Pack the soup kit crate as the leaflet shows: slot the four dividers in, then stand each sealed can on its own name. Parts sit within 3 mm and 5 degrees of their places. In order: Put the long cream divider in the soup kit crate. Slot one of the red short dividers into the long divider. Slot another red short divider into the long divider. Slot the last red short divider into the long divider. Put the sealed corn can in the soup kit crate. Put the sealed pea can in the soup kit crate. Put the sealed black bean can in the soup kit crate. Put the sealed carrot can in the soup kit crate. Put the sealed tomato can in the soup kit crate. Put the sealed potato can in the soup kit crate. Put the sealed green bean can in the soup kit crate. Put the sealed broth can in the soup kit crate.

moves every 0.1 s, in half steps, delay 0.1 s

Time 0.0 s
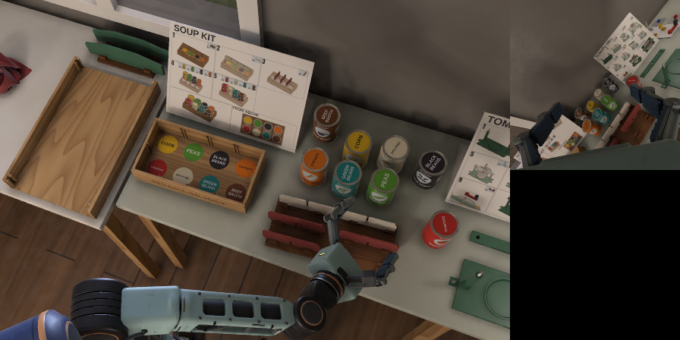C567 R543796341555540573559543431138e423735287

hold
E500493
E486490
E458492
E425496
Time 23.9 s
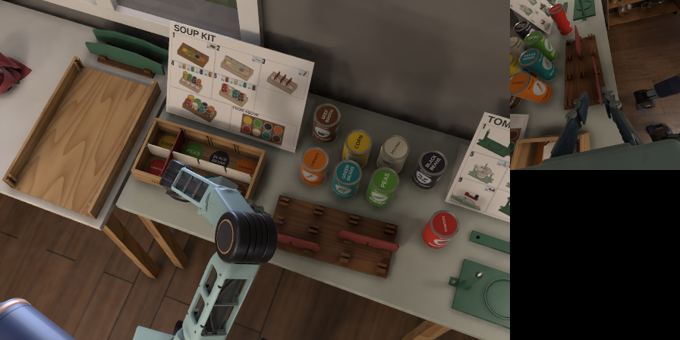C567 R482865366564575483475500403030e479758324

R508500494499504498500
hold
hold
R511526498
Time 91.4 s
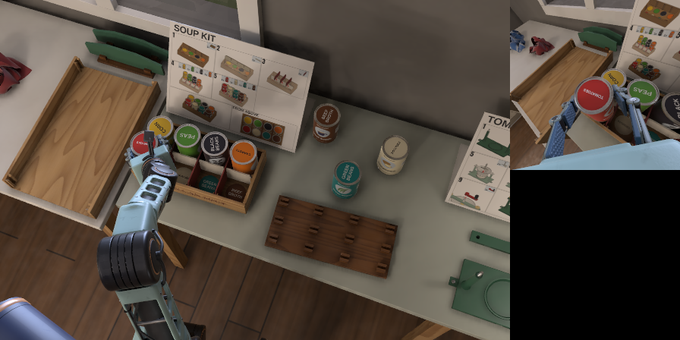C567 R405851417468567567590500543074e432740309

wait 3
R502498499
hold
R502498499
hold
hold
R495502506
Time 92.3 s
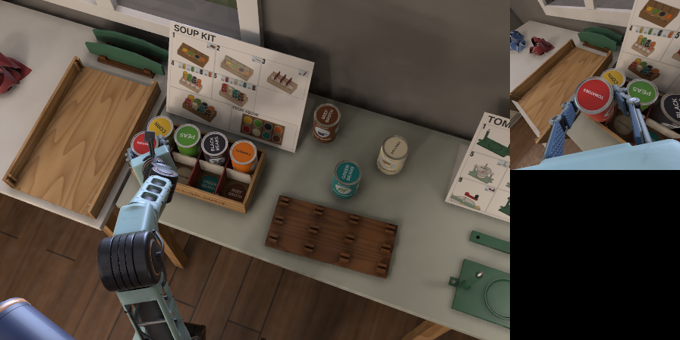C567 R406851417468567567590500543074e432740309

R489508512
R491514508
R498516501
R501520497
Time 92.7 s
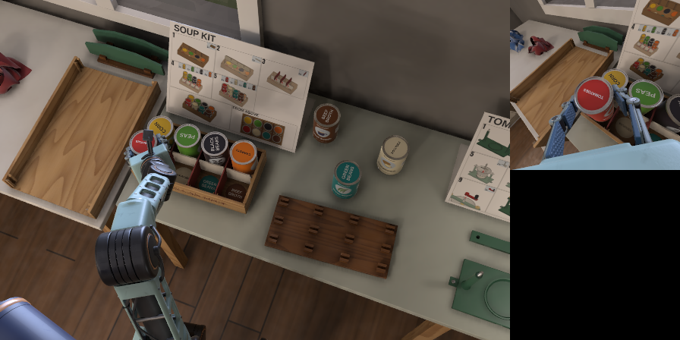C567 R404853419468567567590500543074e430741312

R499526498
R499534498
R501542497
R502546499
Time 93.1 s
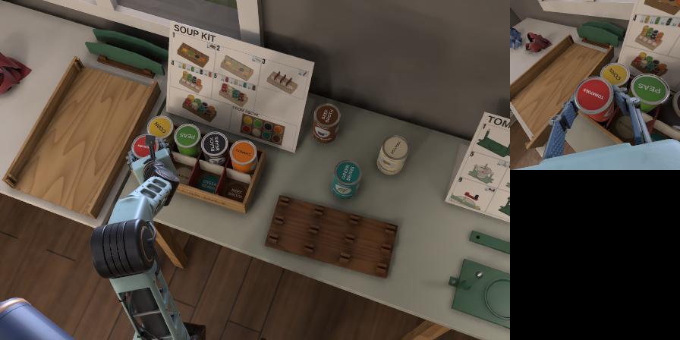C567 R404861419468567567590500543074e426745318

R500542500
R500534500
R502524499
R501512497
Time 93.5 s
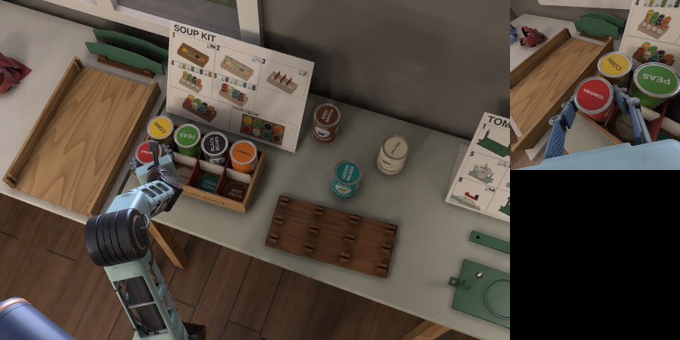C567 R404869419468567567590500543074e423749323

hold
hold
R500498500500500500500
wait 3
R500500500500500500523
hold
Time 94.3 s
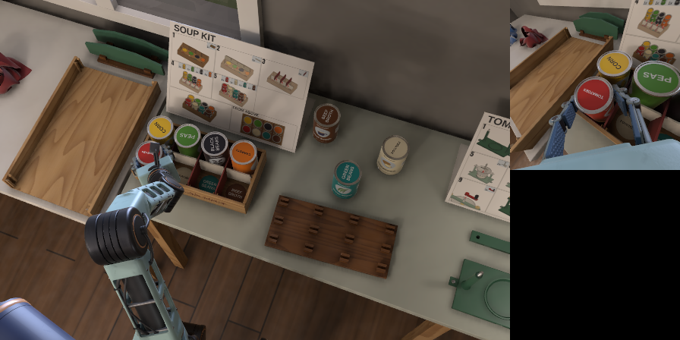C567 R404869419468567567590500543074e422749323

hold
hold
hold
hold
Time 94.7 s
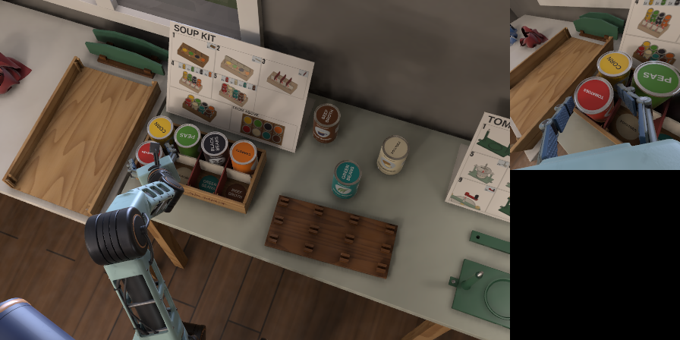C567 R404869419468567567590500543097e422749324

R501490494
R506468481499500498500
R520448472499504498500
R545448474500514500500
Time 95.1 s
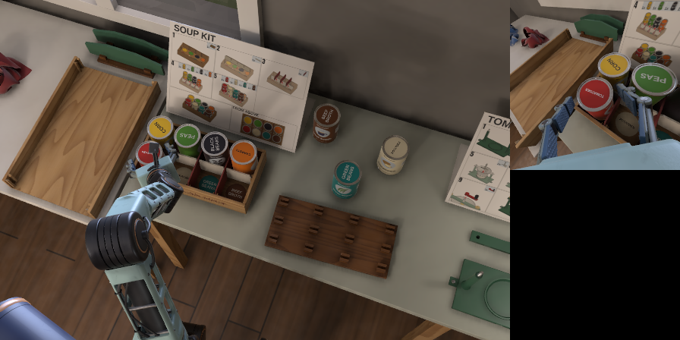C567 R405865416469567567590500543097e424747321

R566462484500520500500
R585474490500522500500
R601482492500522500500
R606486493500520500500
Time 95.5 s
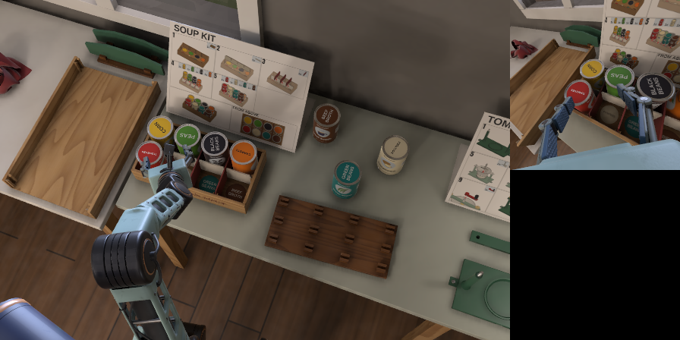C567 R421857413479567571596500529097e429740310

R606490496500518500500
R607494497500518500500
R605498499500518500500
R607498497500518500500
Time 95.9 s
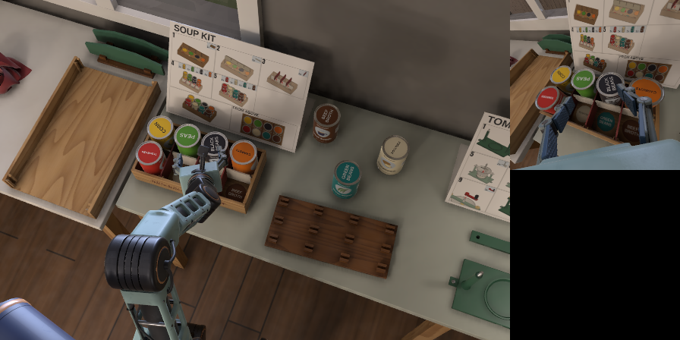C567 R444855412488567574599500516097e436739308

R608500499500518500500
R608500499500518500500
R608502499499518498500
R605502499501518497500
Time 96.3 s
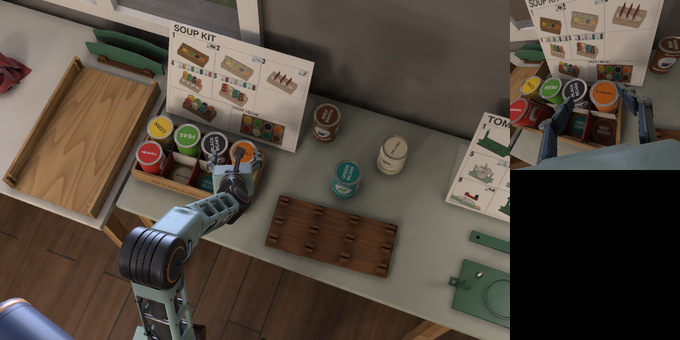C567 R468855411498567574600501503097e441740311

R607502500502518499500
R607502500500516500500
R610502498500518500500
R607504497502518499500
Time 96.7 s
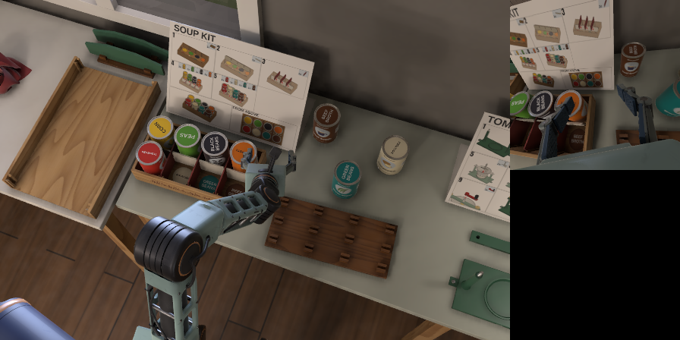C567 R491856411507567574600500490097e447742315

R607504500502518499500
R608504499500518500500
R605504499500518500500e527522530
R608504499501518497500
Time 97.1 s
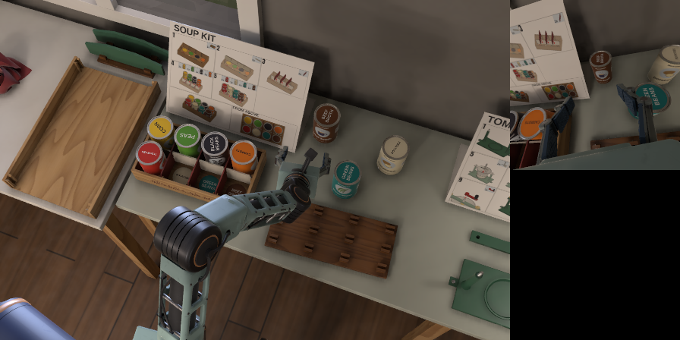C567 R515856411517567573597501477097e455746321

R607506500501518497500
R607506497502518499500
R607506497502518499500
R608504499500518500500
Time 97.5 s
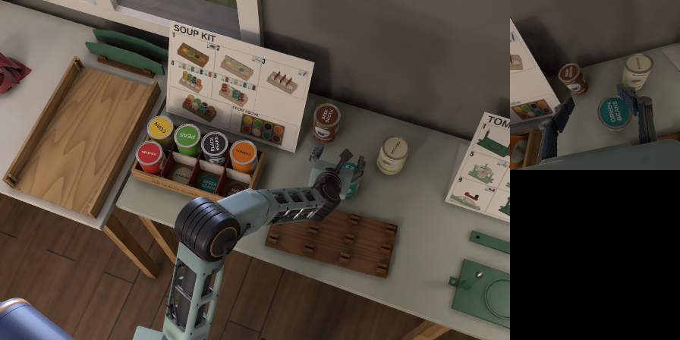C567 R538858410526566570594500465097e462752327

R603504498500516500500
R595504498502516499500
R587506499502514499500e531534520
R572504499501512497500
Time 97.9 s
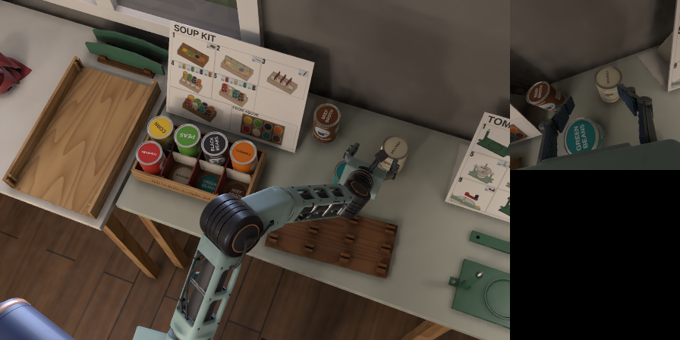C567 R562859410534566566589501453097e474761332

R553502500501510497500
R526500499
hold
hold
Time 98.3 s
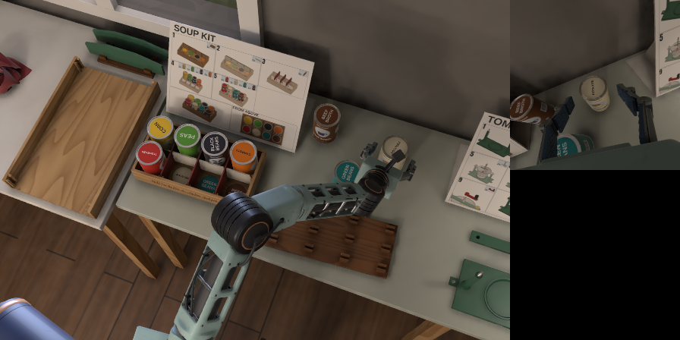C567 R569860410538566565587500450097e477764333

hold
hold
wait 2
R507518517
R514536532
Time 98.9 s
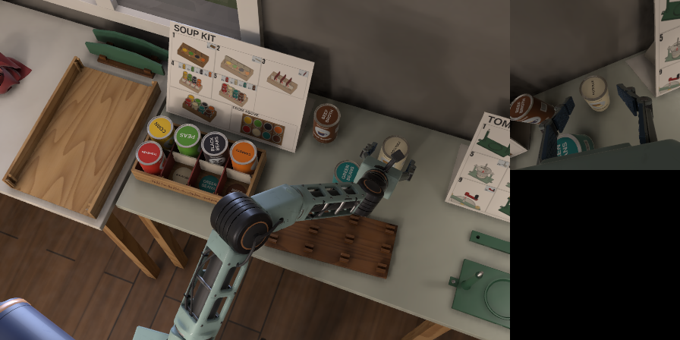C567 R569860410538566565586500450097e476764334

R519546535
R517540529
R513530523
R510524518500500500500
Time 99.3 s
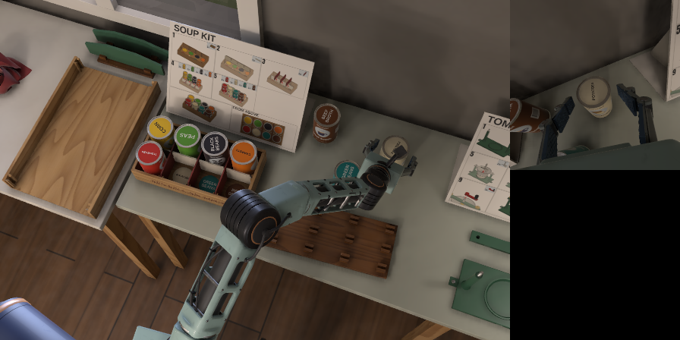C567 R572868417538566565587500450097e481772338

R506514508
hold
hold
R500500500500500500460
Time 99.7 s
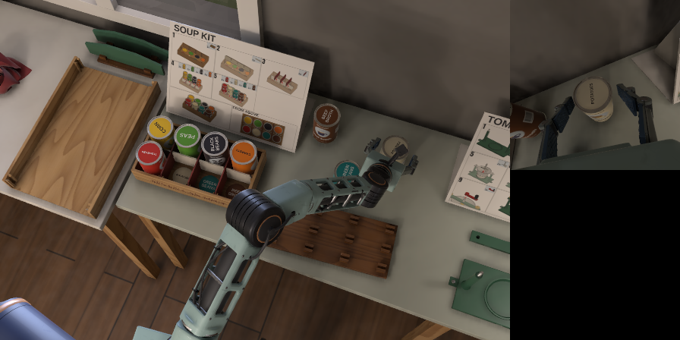C567 R573871419538566565587500450097e482776340

R500500500500500500460
R500500500500500500460
R500500500500500500460
R500500500500500500460
